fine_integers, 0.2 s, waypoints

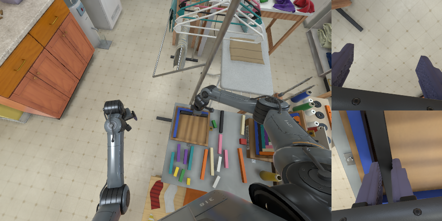R 425 -354 961, 0 0 -100, -85 53 0, 18. L 502 99 1129, 0 0 -100, 0 100 0, 94. Base. Camera 211 -23 1864, 33 -15 -93, -41 -91 0
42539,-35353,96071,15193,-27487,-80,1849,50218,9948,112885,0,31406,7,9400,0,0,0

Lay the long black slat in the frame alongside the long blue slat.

43335,-35746,95710,14605,-27789,25,48,50182,9951,112871,1,31416,0,9400,-20,-10,-1
